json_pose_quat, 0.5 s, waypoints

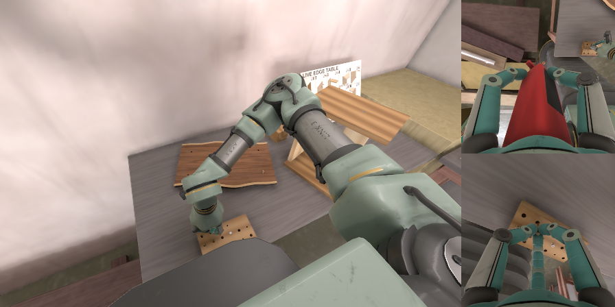R 340 -68 933, 0 0 -100, 0 -100 0, 4, tips 0 -10 146, 8 5 146, -8 5 146. L 377 289 1362, 2 1 -100, 51 -86 0, 39, tips 0 24 145, 19 -17 146, -31 -9 146. Base. Head -24 47. Camera 99 -31 1533, 62 -28 -73, -41 -91 0
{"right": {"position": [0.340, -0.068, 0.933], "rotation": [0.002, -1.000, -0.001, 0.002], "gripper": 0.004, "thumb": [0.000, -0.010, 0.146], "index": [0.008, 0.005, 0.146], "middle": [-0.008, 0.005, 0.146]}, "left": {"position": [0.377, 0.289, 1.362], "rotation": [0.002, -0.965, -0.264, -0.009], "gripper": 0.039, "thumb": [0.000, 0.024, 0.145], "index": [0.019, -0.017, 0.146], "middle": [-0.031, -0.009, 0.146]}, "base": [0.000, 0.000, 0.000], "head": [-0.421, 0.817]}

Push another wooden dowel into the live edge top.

{"right": {"position": [0.431, -0.182, 0.953], "rotation": [0.000, -0.966, 0.257, 0.001], "gripper": 0.000, "thumb": [0.000, -0.004, 0.143], "index": [0.001, 0.000, 0.141], "middle": [-0.001, 0.000, 0.141]}, "left": {"position": [0.377, 0.288, 1.363], "gripper": 0.024, "thumb": [0.000, -0.008, 0.125], "index": [-0.020, 0.007, 0.114], "middle": [0.015, 0.013, 0.114]}, "head": [-0.418, 0.818]}
